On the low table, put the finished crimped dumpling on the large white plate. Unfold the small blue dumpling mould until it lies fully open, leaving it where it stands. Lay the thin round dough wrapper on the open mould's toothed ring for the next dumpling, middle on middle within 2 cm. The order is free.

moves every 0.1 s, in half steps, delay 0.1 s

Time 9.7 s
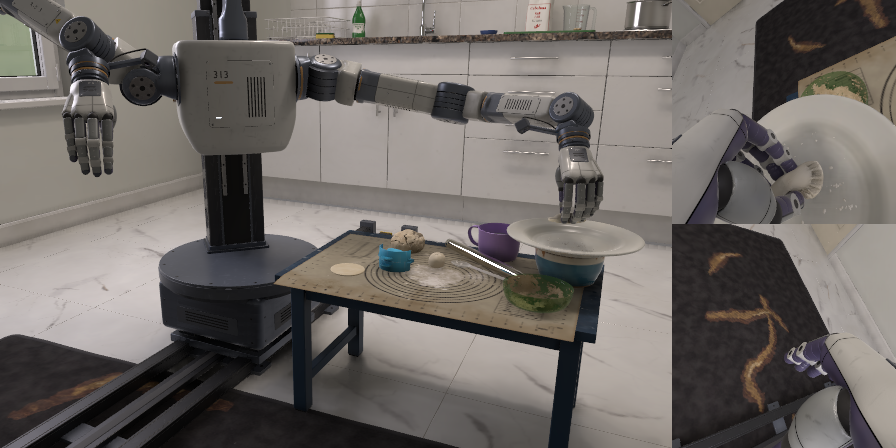C516 R401541487500600500532500405096t515488623i521606624m504606625r487607622l472604602e327461552 L616576527499600500511500599016t515470624i521440625m504438625r487444621l473442609e572525614

L503546499
L500534500
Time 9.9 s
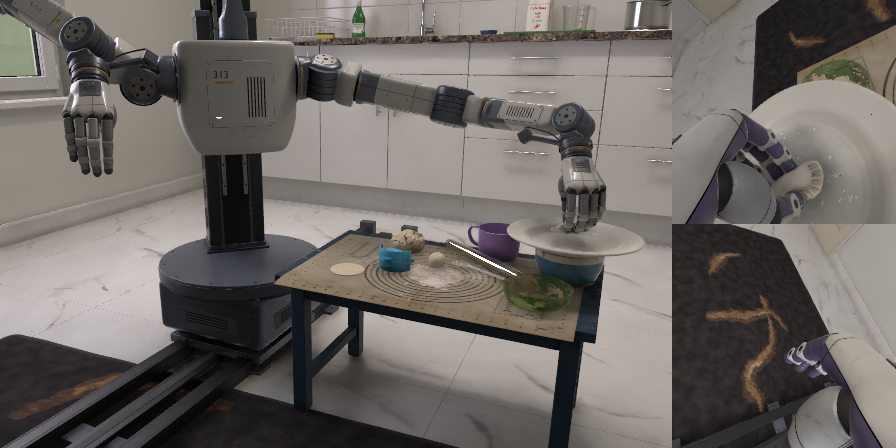C516 R401541487500600500532500405096t515488623i521606624m504606625r487607622l472604602e327461552 L617581527500600500511500599016t515470624i521440625m504438625r487444621l473442609e571527612

hold
L498506499
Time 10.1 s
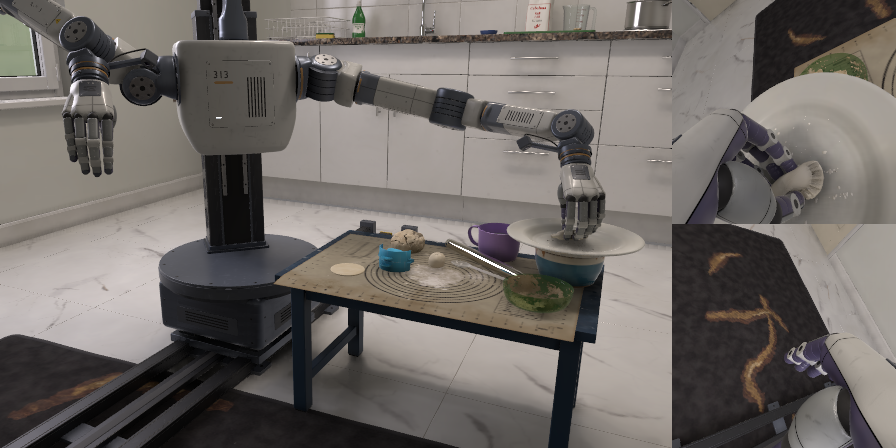C516 R401541487500600500532500405096t515488623i521606624m504606625r487607622l472604602e327461552 L617584527500600500511500599016t515470624i521440625m504438625r487444621l473442609e571529612

hold
hold
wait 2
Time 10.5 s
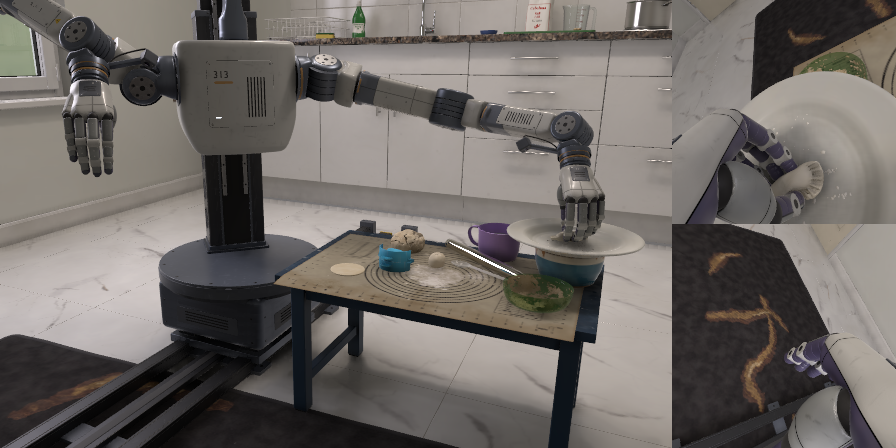C516 R401541487500600500532500405096t515488623i521606624m504606625r487607622l472604602e327461552 L617585527500600500511500599016t515470624i521440625m504438625r487444621l473442609e571529612

hold
L499500497
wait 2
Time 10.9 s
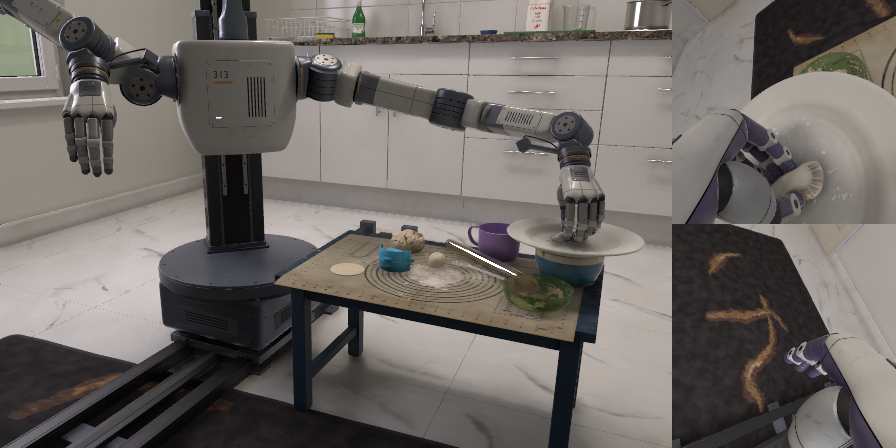C516 R401541487500600500532500405096t515488623i521606624m504606625r487607622l472604602e327461552 L617585526500600500511500599016t515470624i521440625m504438625r487444621l473442609e571529612

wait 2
Lt500502500i500497501m500498501r500496501l499496500
Lt500506500i500491501m500493501r500488501l499489500
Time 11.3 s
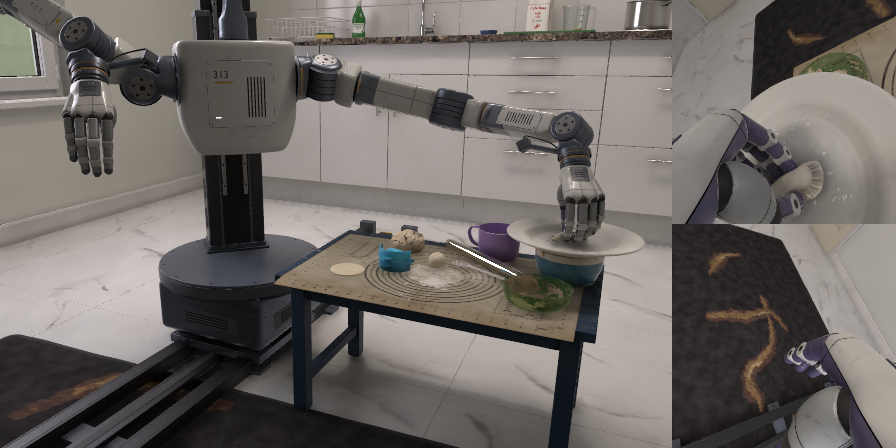C516 R401541487500600500532500405096t515488623i521606624m504606625r487607622l472604602e327461552 L617585526500600500511500599016t515470624i521440625m504438625r487444621l473442610e571529612

Lt500509500i500488500m500490500r500483500l500485500
Li500490500m500491500l501489500
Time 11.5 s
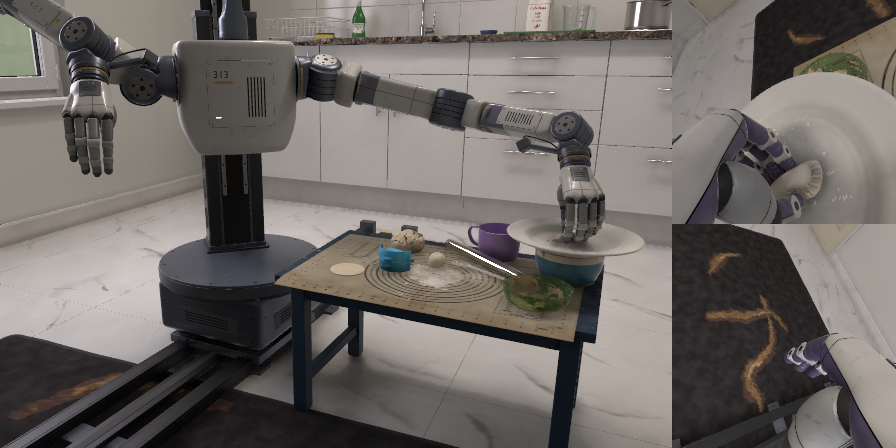C516 R401541487500600500532500405096t515488623i521606624m504606625r487607622l472604602e327461552 L617585526500600500511500599024t515473624i521435626m504434626r487437622l472435610e571529612

Lr500492499l501492500
hold
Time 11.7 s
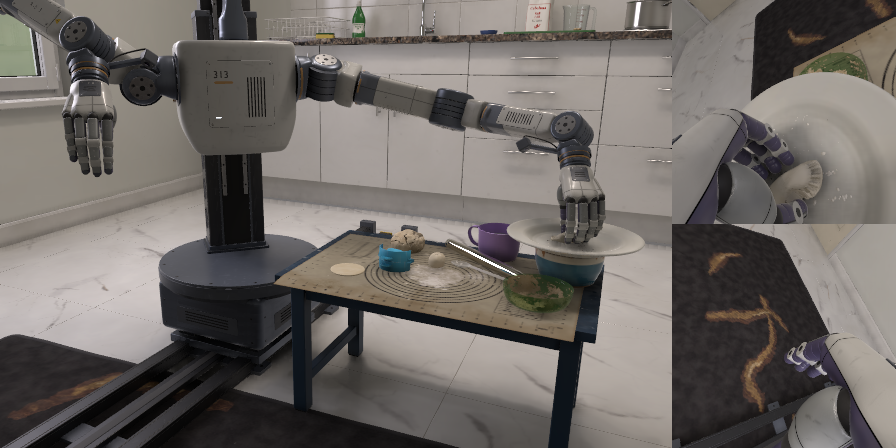C516 R401541487500600500532500405096t515488623i521606624m504606625r487607622l472604602e327461552 L617585526500600500511500599035t515478624i521428626m504428625r487428622l473428610e571529612

hold
hold
hold
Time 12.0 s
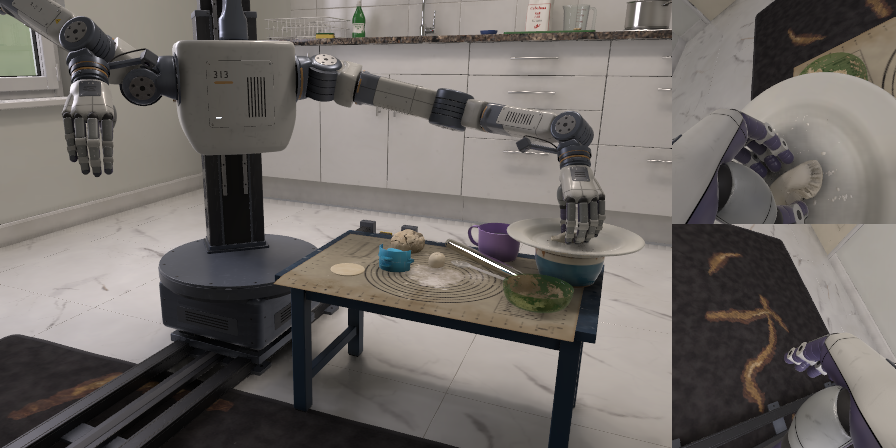C516 R401541487500600500532500405096t515488623i521606624m504606625r487607622l472604602e327461552 L617585526500600500511500599037t514479624i521427626m504427625r487426621l473425610e571529612

L500498500t501505500i500495500m500495500r500495500l500495500
L500490500t501512500i500488500m500489500r500489500l500491500
L500480500
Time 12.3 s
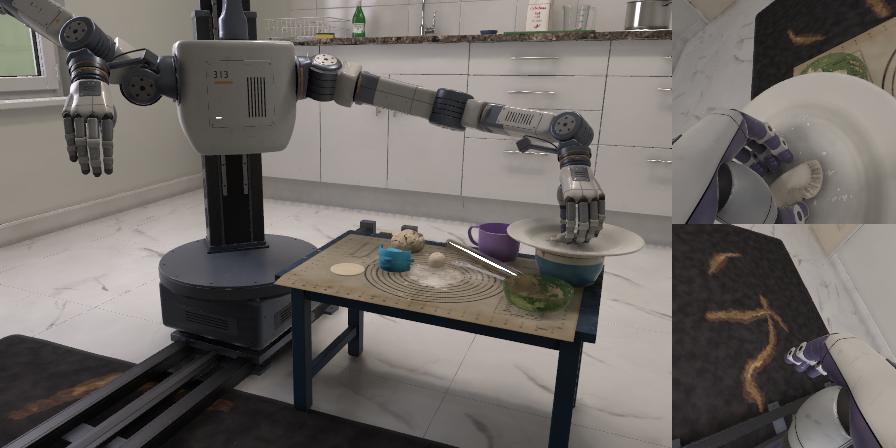C516 R401541487500600500532500405096t515488623i521606624m504606625r487607622l472604602e327461552 L617584526500600500511500599041t515481624i521425626m504424625r487424621l473422610e571529612

L500466500l500494499
L500456500l500496499
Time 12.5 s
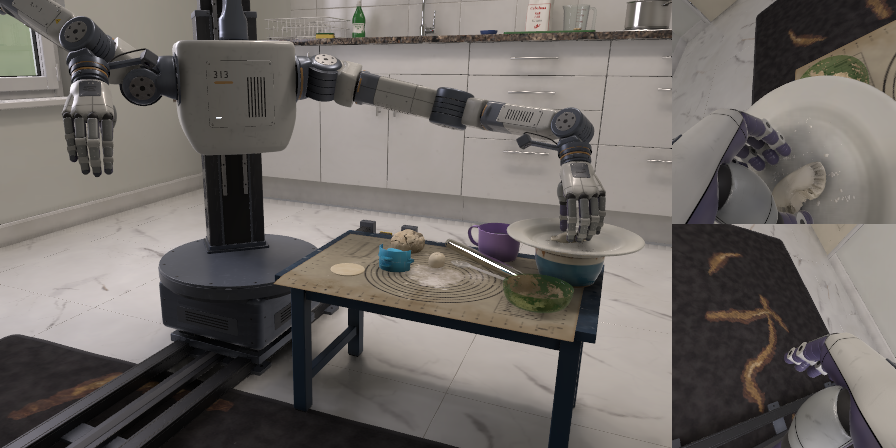C516 R401541487500600500532500405096t515488623i521606624m504606625r487607622l472604602e327461552 L617582526500600500511500599058t515489624i521416626m504417625r487417621l473416610e571529612

L501450503e507474507
L502452501
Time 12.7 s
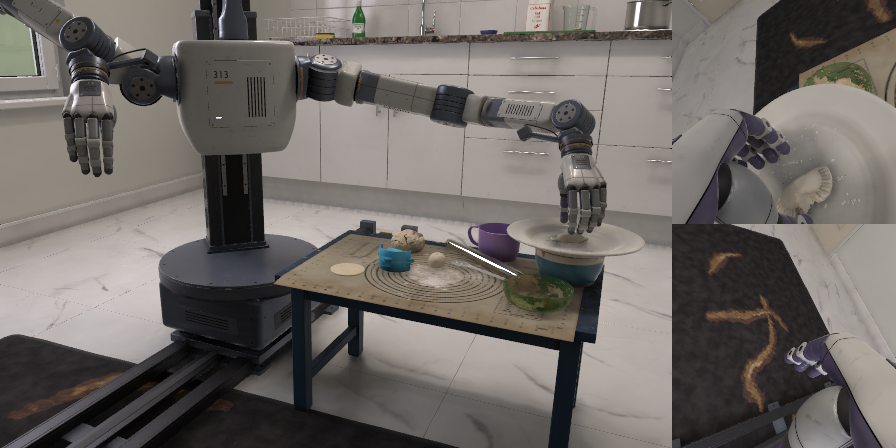C516 R401541487500600500532500405096t515488623i521606624m504606625r487607622l472604602e327461552 L617577526500600500511500599060t515491624i521416626m504416625r487416621l473414609e571527612

L500470500
hold
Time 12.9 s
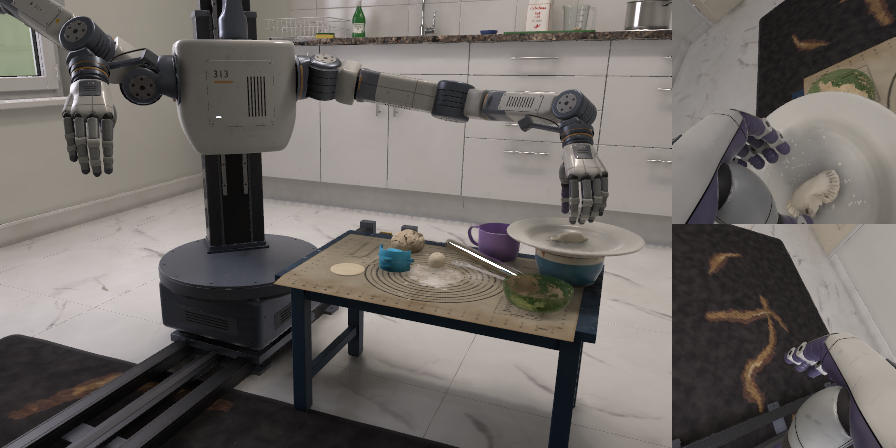C516 R401541488500600500532500405096t515488623i521606624m504606625r487607622l472604602e327461552 L617573527500600500511500599060t515491624i521415626m504416625r487416621l473413609e572524613

L500500500
hold
hold
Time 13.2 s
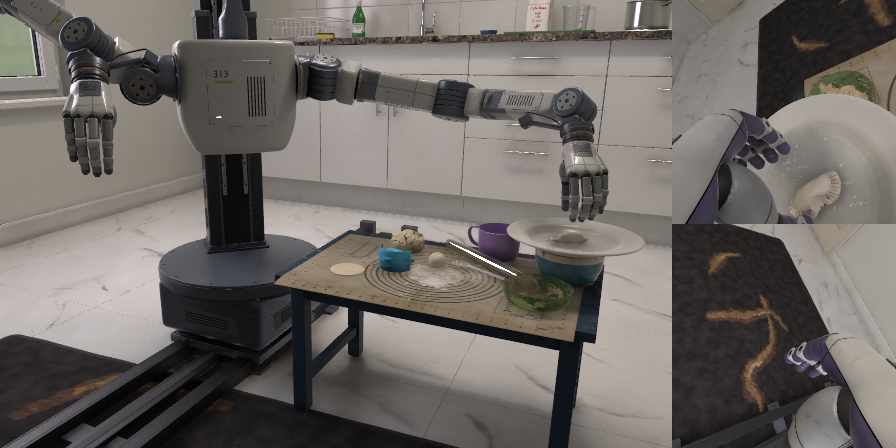C516 R401541488500600500532500405096t515488623i521606624m504606625r487607622l472604602e327461552 L617572527500600500511500599060t515491624i521415626m504416625r487416621l473413609e572524613

Li500499500
L500500500t499505501i498494501m500512496r500506499l500502501
Lt499512501i496486500m501530481r501526489l502517500
Lt500518499i495483498m502537462r502543465l506542486
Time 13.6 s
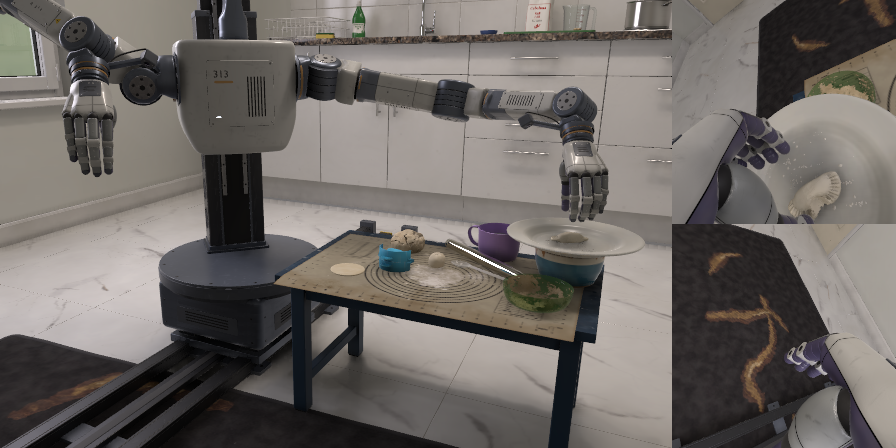C516 R401541487500600500532500405096t515488623i521606624m504606625r487607622l472604602e327461552 L617572527500600500511500599061t515492625i521414626m504418625r487416621l473413609e572524613

Lt501516498i496486497m502528458r502537450l506547461
Lr501518461l503529453
